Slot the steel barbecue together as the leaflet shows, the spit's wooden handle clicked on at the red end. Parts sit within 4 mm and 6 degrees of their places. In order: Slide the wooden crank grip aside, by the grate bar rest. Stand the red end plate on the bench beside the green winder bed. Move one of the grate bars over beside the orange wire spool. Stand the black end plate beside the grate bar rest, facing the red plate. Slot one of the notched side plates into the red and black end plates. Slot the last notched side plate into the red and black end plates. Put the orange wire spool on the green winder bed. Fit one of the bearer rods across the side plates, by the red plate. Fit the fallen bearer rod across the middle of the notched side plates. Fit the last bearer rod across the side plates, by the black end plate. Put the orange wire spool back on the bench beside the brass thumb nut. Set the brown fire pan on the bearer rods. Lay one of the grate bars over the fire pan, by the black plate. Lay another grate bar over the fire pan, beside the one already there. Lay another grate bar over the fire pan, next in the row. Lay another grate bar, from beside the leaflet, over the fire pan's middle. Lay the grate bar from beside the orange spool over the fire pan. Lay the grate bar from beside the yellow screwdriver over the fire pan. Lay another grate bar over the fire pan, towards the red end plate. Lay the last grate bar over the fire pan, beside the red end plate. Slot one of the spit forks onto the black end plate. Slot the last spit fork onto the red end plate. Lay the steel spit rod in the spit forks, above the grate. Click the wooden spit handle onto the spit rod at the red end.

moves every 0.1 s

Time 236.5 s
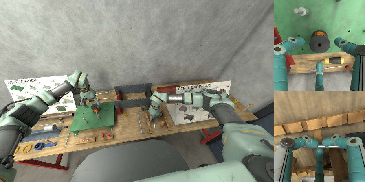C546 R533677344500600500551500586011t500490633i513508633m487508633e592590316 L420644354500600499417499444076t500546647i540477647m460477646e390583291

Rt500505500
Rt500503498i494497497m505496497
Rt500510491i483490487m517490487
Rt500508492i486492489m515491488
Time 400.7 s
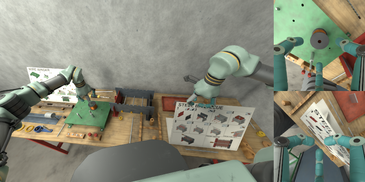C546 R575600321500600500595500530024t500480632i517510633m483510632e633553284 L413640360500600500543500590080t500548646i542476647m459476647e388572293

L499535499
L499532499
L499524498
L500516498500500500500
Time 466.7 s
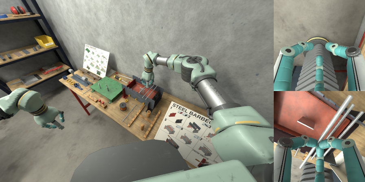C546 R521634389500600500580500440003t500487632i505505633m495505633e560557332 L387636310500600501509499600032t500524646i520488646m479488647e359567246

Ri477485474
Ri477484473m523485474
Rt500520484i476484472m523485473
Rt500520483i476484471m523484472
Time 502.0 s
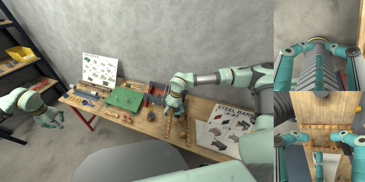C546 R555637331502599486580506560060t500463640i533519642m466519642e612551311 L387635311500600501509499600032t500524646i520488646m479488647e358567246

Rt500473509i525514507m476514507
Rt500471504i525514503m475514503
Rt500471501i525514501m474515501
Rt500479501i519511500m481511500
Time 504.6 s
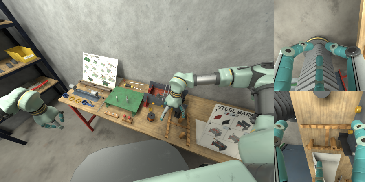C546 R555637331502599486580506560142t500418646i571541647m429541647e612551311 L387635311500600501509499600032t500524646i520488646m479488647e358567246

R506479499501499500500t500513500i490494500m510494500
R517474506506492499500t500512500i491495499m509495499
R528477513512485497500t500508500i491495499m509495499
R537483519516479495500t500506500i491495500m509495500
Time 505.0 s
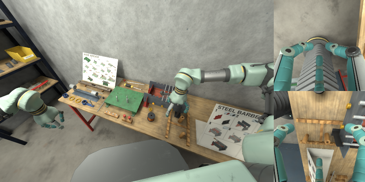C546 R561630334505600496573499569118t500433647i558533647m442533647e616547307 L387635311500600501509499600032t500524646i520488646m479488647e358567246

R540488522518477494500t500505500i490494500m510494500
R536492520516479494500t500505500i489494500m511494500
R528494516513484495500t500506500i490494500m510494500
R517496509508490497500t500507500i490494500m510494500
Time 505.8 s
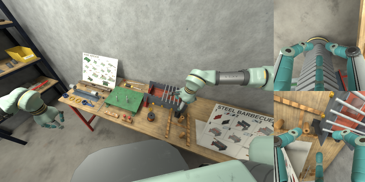C546 R574627343510598518552480583067t500451647i533519640m468518640e625545297 L387635311500600501509499600032t500524646i520488646m479488647e358567246

Rt500511495i490494491m510494491
Rt500512491i491495495m509495495
Rt500512488i492495498m508495498
Rt500512490i495497499m505497499 B504503503
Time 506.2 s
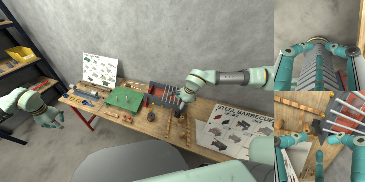C546 R574627343510598518552480583040t500466636i522512633m478512633e624545297 L387635311500600501509499600032t500524646i520488646m479488647e358567247

Rt500509494i495497499m505497499 B512509508
Rt500507498i495498500m504498500 B522518514
Rt500505499i496498500m504498500 B531525520
Rt500505500 B539532526
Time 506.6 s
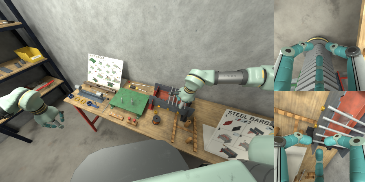C546 R573627344510598518552480583027t500475632i517510633m483510633e624545297 L386635312499600501509499600032t500524646i520488646m479488647e358567248

Rt500505500 B546537530
Rt500503500i498499499m502499499 B550541533
Rt500506497i492495495m508495495 B553543535
Rt500501500i499499500m501499500 B553544536
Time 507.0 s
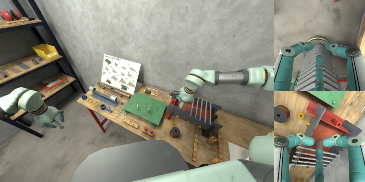C546 R574627343510598518552480583016t500481631i512507630m488507630e628545293 L387635311500600500509500600032t500524646i520488646m479488647e361567246

Rt500505498i494497497m506497497 B552543534
Rt500500502i504503503m496503503 B548540532
Ri504502502 B544536529
B538530526
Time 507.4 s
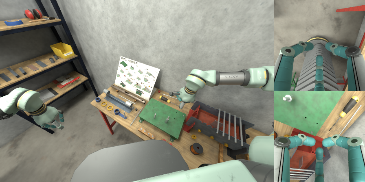C546 R574627342511598517552480583019t500482633i514509632m485509632e628545293 L387636310500600501509500600032t500524646i520488646m479488647e361567245

B530524520
B521517514
B511509507
hold
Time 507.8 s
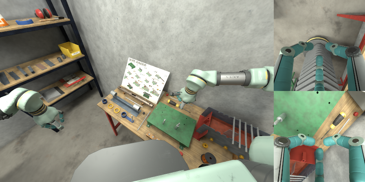C546 R575627341511598517552480583021t500481633i516509632m484509633e627545295 L388636310500600500509500600032t500524646i520488646m479488647e360567244

hold
hold
hold
hold
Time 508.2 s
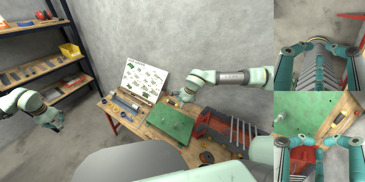C546 R574627343510598518552480583021t500481633i516509632m484509633e624545298 L387635311499600501508499600032t500524646i520488646m479488647e357567247

hold
hold
hold
hold
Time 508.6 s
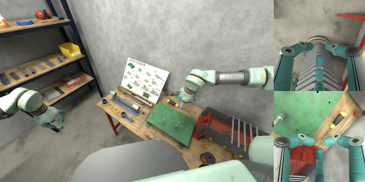C546 R574627342510598518552480583021t500481633i516509632m484509633e625545297 L387635311500600501509499600032t500524646i520488646m479488647e358567246

hold
hold
R501500501
R504503508
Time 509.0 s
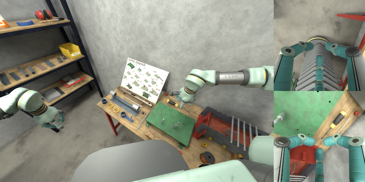C546 R574627343510598518552480583021t500481633i516509632m484509633e624545298 L387635311500600501509499600032t500524646i520488646m479488647e358567247

R510508517
R517514529
R522519537
R525521543
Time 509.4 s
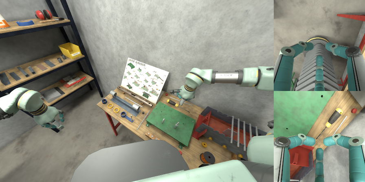C546 R580632353510598517552480583021t500481633i516509632m484509633e623547299 L387635311500600501509499600032t500524646i520488646m479488647e358567247

R525522544
R525522545
R524521543501500499500
R521518537
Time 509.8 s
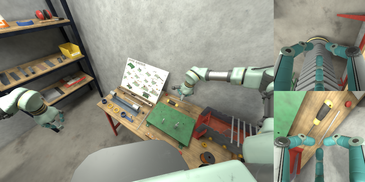C546 R589641369511598517552480583021t500481633i516509632m484509633e618551305 L387635311500600501509499600032t500524646i520488646m479488647e358567246

R516514528
R510508516
hold
hold
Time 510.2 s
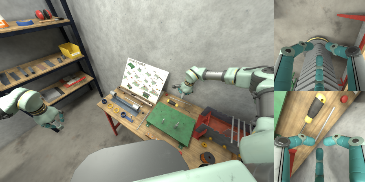C546 R592644375511598518552479583021t500481633i516509632m484509633e615554308 L387635310500600501509499600032t500524646i520488646m479488647e358567246

R500498499
hold
R501500500
R505508501
R510519504500501500500
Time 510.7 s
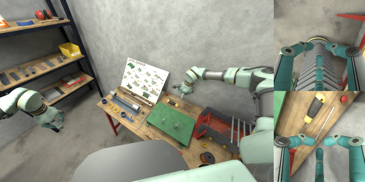C546 R593644376511598518552479583021t500481633i516509632m484509633e615555309 L387635311500600501509499600032t500524646i520488646m479488647e358567246

R517533507
R522543510
R525549511
R524549511
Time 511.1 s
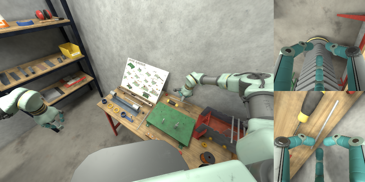C546 R599658379511598517553479583021t500481633i516509632m484509633e611564311 L387635311500600501509499600032t500524646i520488646m479488647e358567246

R519546510
R512541508
R506531505
R503521502
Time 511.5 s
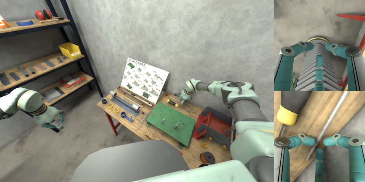C546 R605674382511598517552480583021t500481633i516509632m484509633e604576314 L387635310500600501509499600032t500524646i520488646m479488647e358567246

hold
R500503499
hold
R500500498500501500500
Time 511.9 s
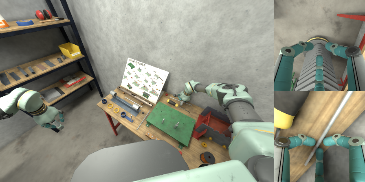C546 R605677383511598518552479583021t500482632i516509632m484509633e603579314 L387635311500600501509499600032t500524646i520488646m479488647e358567246

hold
hold
Rt500504501i496498500m504497500
R500499499t500505501
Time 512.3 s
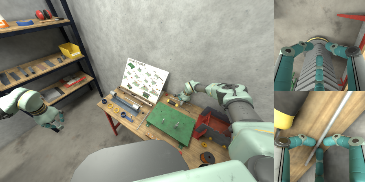C546 R605677383511598517553479582019t500483632i515509633m485509633e603579314 L387635311500600501509499600032t500524646i520488646m479488647e358567246

Ri496498500m505497500
Rt500504500i496498500m505497499
Rt500499500i496498500m505497500
Ri496498500m505497499
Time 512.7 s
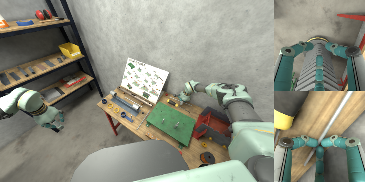C546 R605677383511598517553479582009t500487633i511506633m490507633e603579314 L387635311500600501509499600032t500524646i520488646m479488647e358567246

Ri501500500m505496499
Ri501500500m505496499
R500499498t500503498i495497496m505496496
hold
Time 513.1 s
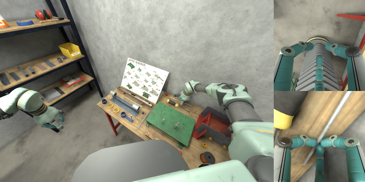C546 R605677383511598518553479582006t500486632i509505632m494505633e603579314 L387635311500600501509499600032t500524646i520488646m479488647e358567246

Rt500504498
Ri495497497
Rt500505498i495496497m504495496
Rt500505497m505495495
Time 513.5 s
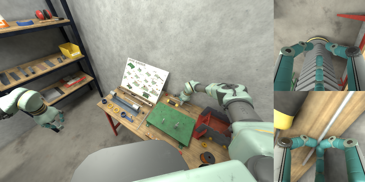C546 R605677383511598517553479582005t500486632i507505632m494505632e603579314 L387635311500600501509499600032t500524646i520488646m479488647e358567246

Rt500506497i495495496m506495494
Ri494494495
R500498499t500507496i493494494m507494493
R500494499
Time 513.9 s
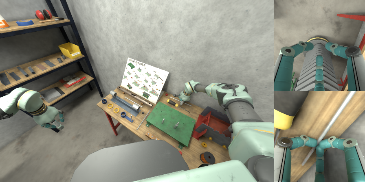C546 R605677383511598517553479582004t500486632i507505632m494505632e603579314 L387635311500600501509499600032t500524646i520488646m479488647e358567246

R500488499t500508495i492494493m509493492
R498476497i491493493
R495465495t500509494i491493492m510493491
R487452491i490493491m510492490
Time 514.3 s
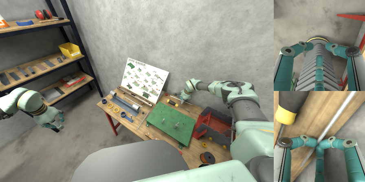C546 R604670382511598518553479582004t500486632i506505632m494505632e606573313 L387635310500600501509499600032t500524646i520488646m479488647e358567246

R479445486
R473440482t500511493i489492490m512492489
R471440480
R471440481i488491489m513491488
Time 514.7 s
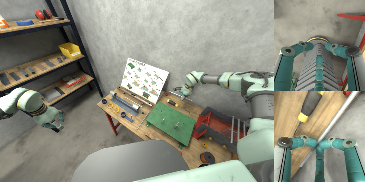C546 R596651378511598518553479582004t500486632i506505631m495505632e614559310 L387635310500600501509499600032t500524646i520488646m479488647e358567246

R469442482t500512492i487491488m513491487e505463495
R461451487i487490487m514490486
R453464493
R451481499t500513491i486489486m515490485
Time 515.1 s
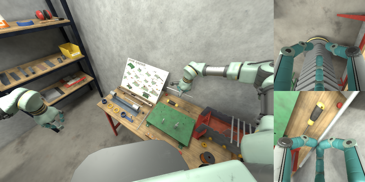C546 R583634373511598518553479582003t500486632i506505631m495505632e614548309 L387635311500600501509499600032t500524646i520488646m479488647e358567246

R457492502
R473498502t500514490i485489485m516489484
Rt500515489i484489484m517489483
hold
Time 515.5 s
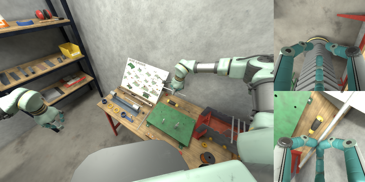C546 R572632374512598517553479582003t500486632i506506631m495505632e608547314 L387636310500600501509500600032t500524646i520488646m479488647e358567246

Ri483488483m518488482
Rt500516488i483488482m518488481
Ri482487481m519487480
B501502494
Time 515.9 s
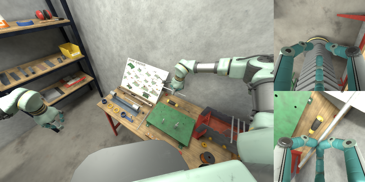C546 R572632374511598517553479582003t500487632i505506631m495505632e608547314 L387635311500600501509499600032t500524646i520488646m479488647e358567246

Rt500517487i481487480m520487479 B502506484
B503511471
Rt500518486i480486478m521486477 B504515459
B505518448
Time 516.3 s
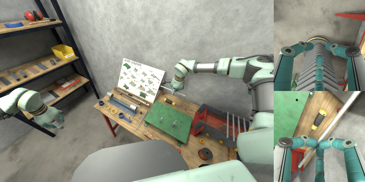C546 R572632374511598517553479582003t500487632i505505631m495505632e607547314 L387635311499600501509499600032t500524646i520488646m479488647e357567246

Rt500519485i479486477m522486476 B506522439
Ri479486476m522486475 B507525431
Rt500520484i479485475m522485474 B508527424
Rt500520483i478485474m523485473 B509528420
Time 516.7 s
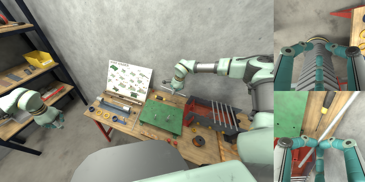C546 R572632374511598518553479582003t500487632i505506632m495505632e608547314 L387635311500600501509499600032t500524646i520488646m479488647e358567247

B510530417
Rt500521482i477484472m524485471 B510530416
B509530416
B509528420
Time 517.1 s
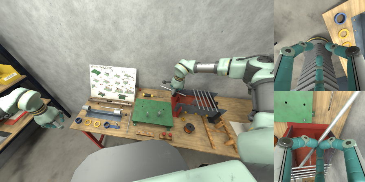C546 R572632374511598517553479582002t500488631i505506632m495505632e608547314 L387636311500600501509500600032t500524646i520488646m479488647e358567246

B508527424
B508524431
Ri477484471m524484470 B506522439
B506518449
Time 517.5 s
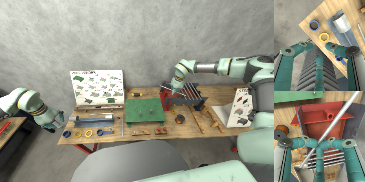C546 R572632374511598518553479582002t500488631i505506632m495505632e608547314 L387636311500600501509499600032t500524646i520488646m479488647e358567246

B504515459
B503510471
B501506484
hold
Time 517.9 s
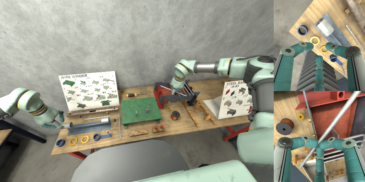C546 R572632374511598517553479582002t500488631i505506632m495505632e609547314 L387636310500600500509500600032t500524646i520488646m479488647e359567246

hold
hold
hold
hold
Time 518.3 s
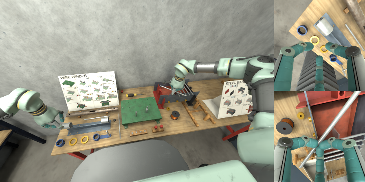C546 R572632374511598518553479582002t500488631i505506632m495505632e608547314 L387635311500600501509499600032t500524646i520488646m479488647e358567246

hold
hold
hold
hold
R502498503500506500500
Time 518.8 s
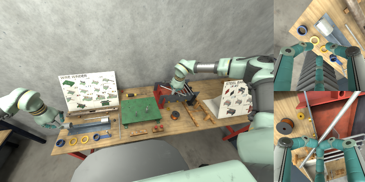C546 R572632374511598517553479582002t500488631i505506632m495505632e608547314 L387635310500600501509499600032t500524646i520488646m479488647e358567246

R503498508500514501500
R504498515500523501500
R505498519499530501500
R505498522499533501500
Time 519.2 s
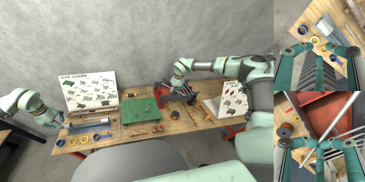C546 R573632379514598514571480568002t500488631i505506632m495505632e604548317 L387635311500600501509499600032t500524646i520488646m479488647e358567246

R506498522499535501500
R506498522500535501500
R506497521500534501500
R506498518500529501500
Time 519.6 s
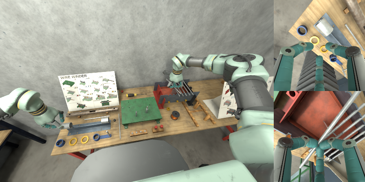C546 R575632386517598506593482532002t500488631i505506632m495505632e595550322 L387635310500600501509499600032t500524646i520488646m479488647e358567246

R504497514500523501500
R503498508501514500500
R501498503501506500500
hold
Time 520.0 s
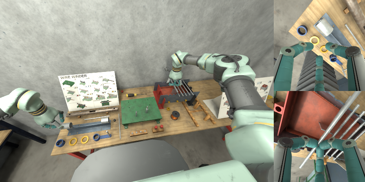C546 R576632391517598502598482512002t500488631i505506632m495505632e589552325 L387635310500600501509499600032t500524646i520488646m479488647e358567246

hold
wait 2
R501499498
R502499498
hold
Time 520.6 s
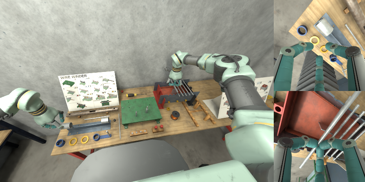C546 R576632391517598503598482512002t500488631i505506632m495505632e589552325 L387635310500600501509499600032t500524646i520488646m479488647e358567246

hold
hold
R500504498499500500500
R499510498
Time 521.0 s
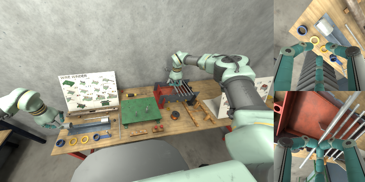C546 R577633391517598502598483512002t500488631i505506632m495505632e589553325 L387635310500600501509499600032t500524646i520488646m479488647e358567246

R497519498498499500500
R497523498
R497520498499498500500
R499514498
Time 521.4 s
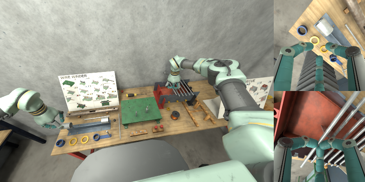C546 R575640390518598501597483514002t500488631i505506632m495505632e587558326 L387636310500600501509499600032t500524646i520488646m479488647e358567246

R501508498
R502507498
R501504498
hold
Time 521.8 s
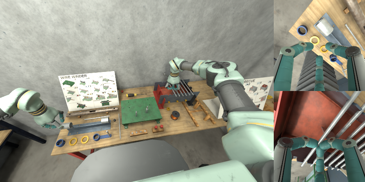C546 R576643390518598501597482515002t500488631i505506632m495505632e586560326 L387635310500600501509499600032t500524646i520488646m479488647e358567246

R500500498
hold
hold
R500488498
R500479498
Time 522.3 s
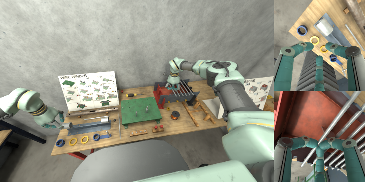C546 R575641390517598501597483515002t500488631i505506632m495505632e586559326 L387635310500600501509499600032t500524646i520488646m479488647e358567246

R500479499
R501488498
R501496498
hold
hold
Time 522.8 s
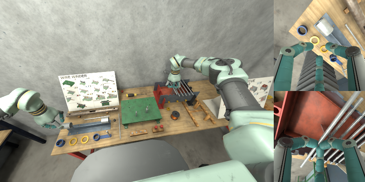C546 R576638390517598501597483515002t500488631i505506632m495505632e587556326 L387635310500600501509499600032t500524646i520488646m479488647e358567246

R501504499498502500500
R502509499497503500500
R502512499
R501510498
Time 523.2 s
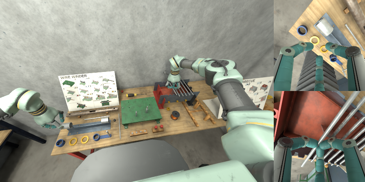C546 R576640391517598498598483513002t500488631i505506632m495505632e584559327 L387635310500600501509499600032t500524646i520488646m479488647e358567246

R501508498
R501507498
hold
hold
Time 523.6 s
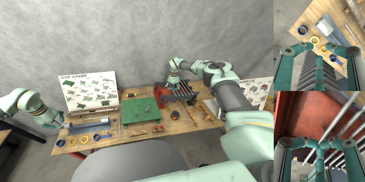C546 R576643391517598498598483513002t500488631i505506632m495505632e583561327 L387635310500600501509499600032t500524646i520488646m479488647e358567246

hold
Li501500500
Lt500508503i508496503m493496502
Lt500527506i524486506m477486505
Lt500543504i539477503m460477503
